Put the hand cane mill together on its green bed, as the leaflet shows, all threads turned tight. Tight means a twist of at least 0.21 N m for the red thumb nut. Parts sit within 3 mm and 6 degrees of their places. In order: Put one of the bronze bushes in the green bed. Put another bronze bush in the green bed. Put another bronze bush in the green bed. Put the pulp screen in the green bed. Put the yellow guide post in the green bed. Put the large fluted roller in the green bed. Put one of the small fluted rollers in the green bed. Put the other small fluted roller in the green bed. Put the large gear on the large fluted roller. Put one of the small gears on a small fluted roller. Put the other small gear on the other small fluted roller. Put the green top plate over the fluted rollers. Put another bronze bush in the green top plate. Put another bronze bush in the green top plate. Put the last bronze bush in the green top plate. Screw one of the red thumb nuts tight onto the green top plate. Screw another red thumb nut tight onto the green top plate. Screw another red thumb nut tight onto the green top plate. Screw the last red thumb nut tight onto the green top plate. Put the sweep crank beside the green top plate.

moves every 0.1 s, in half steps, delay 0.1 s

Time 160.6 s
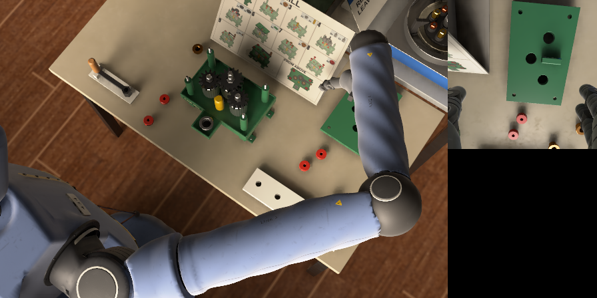C574 R573901399499600499582501442152t500408677i515591678m485590678e559770299

R566566519
R544558515
R522544506
R506522502
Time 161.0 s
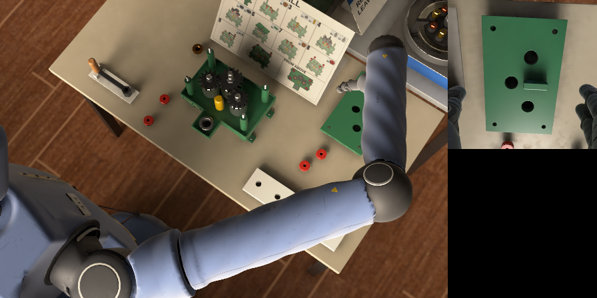C574 R587916402499600500580501440152t500408677i515591678m485590678e559781307

R498506500500502498500
hold
hold
R492518500502498498500
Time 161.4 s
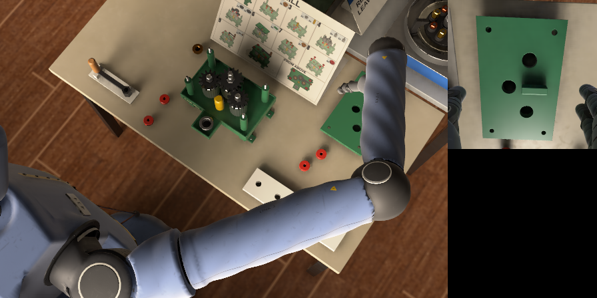C574 R587917402500600500580500440152t500408677i515591678m485590678e558782308

R486542500502496498500
R488556498500498500500
R492556500
R496542498
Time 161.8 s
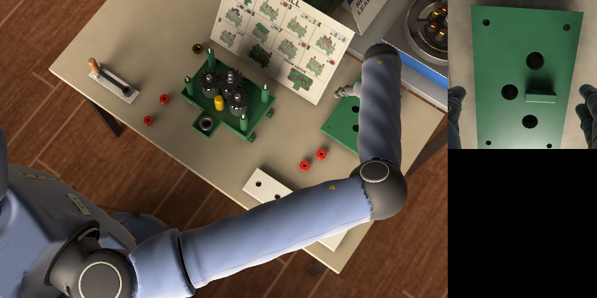C574 R585928402500600500581500441152t500408677i515591678m485590678e558789310

R496524498
R496506500
hold
hold
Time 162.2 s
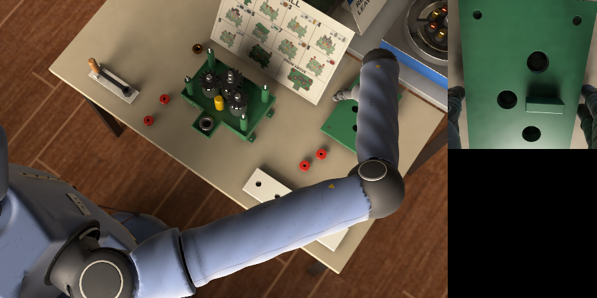C574 R585932402500600500581500441152t500408677i515591678m485590678e558791310

hold
Rt500504500i500496500m500495500
Rt500512500i500488500m500488500
Ri500489500m500488500
R498496500t500505500i500501500m500501500
Rt500507504i500496503m500494503
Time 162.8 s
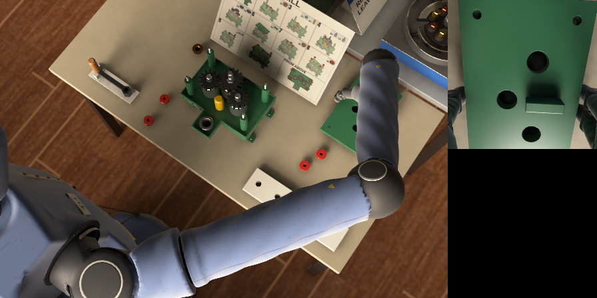C574 R585932402500600500581500441146t500414676i515583678m485583677e558791310

Rt500517506i500487505m500485505
Rt500524506i500479505m500478505
Ri500481505
Rt500525505i500479504m500478504
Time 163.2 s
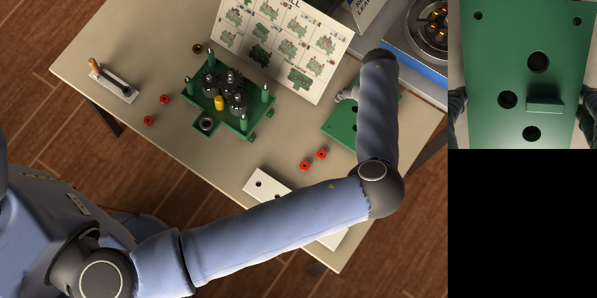C574 R585932402500600500581500441145t500416678i515583679m485583678e558791310

Ri500480504
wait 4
R496496500
R496486500
R496472500
R496450500
R494430500
